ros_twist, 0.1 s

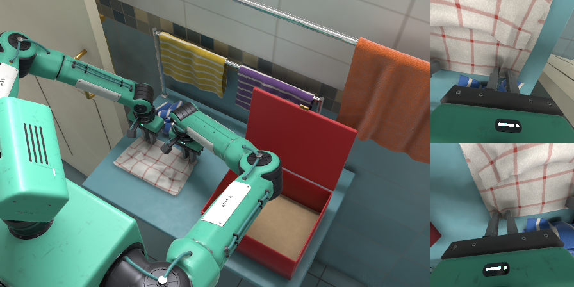R 595 69 13, 0 0 -100, -1 100 0, 18. L 585 223 13, 0 0 -100, -2 100 0, 18. Base. Camera -87 -480 1328, 48 31 -82, 53 -85 -1

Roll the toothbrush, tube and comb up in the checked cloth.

right_twist: {linear: {x: 0.003, y: 0.009, z: -0.001}, angular: {x: 0.06, y: -0.05, z: -0.01}}
right_gripper: {position: 0.013}
left_twist: {linear: {x: 0.002, y: -0.007, z: -0.001}, angular: {x: 0.00, y: 0.00, z: 0.00}}
left_gripper: {position: 0.013}
cmd_vel: {linear: {x: 0.000, y: 0.000}, angular: {z: 0.00}}
